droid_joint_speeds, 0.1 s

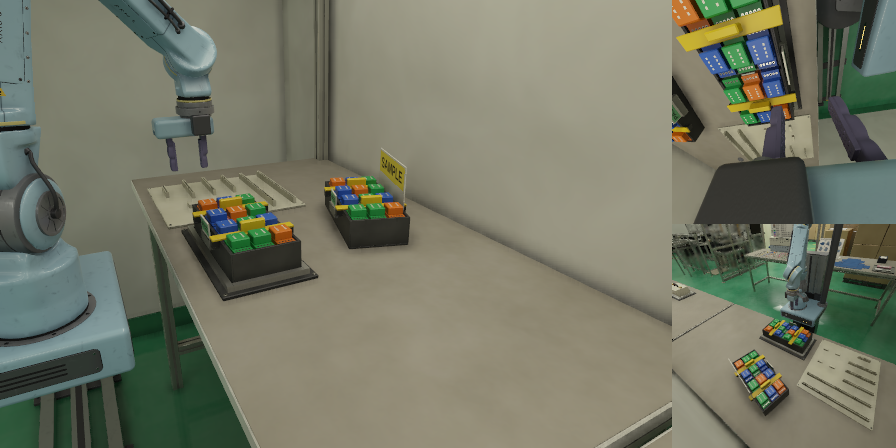R joints -60 5 -41 130 -9 54 92, 365 123 208, 1 1 -100, -100 0 -1, 45. Torso joints 530. Base. Camera 167 -788 441, 45 81 -38, 88 -48 1

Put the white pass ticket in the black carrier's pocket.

[0.01, -0.01, 0.00, -0.02, -0.02, 0.02, -0.01, 0.01, 0.000, 0.000, 0.000, 0.00]
